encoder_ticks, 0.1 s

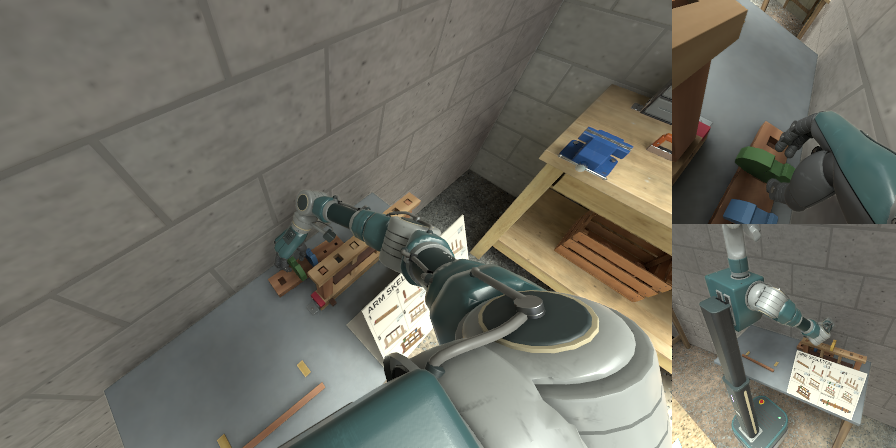R joints 40 21 -56 47 88 -69 -95, 513 -89 87, -5 -1 -100, -19 98 0, 35, tips 15 22 124, 24 71 126, 6 72 125, -10 40 66, -21 39 59. Torso joints 897. Base. Head -27 56. Camera 118 -36 866, 50 -25 -83, -45 -89 0
2506,2286,1416,2581,3051,1263,966,35,15,22,124,24,71,126,6,72,125,-10,40,66,-21,39,59,897,0,0,2048,1741,2685

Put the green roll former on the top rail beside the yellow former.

2505,2265,1420,2532,3051,1272,931,35,15,22,124,24,72,126,6,72,125,-10,40,66,-22,39,59,897,0,0,2048,1741,2685
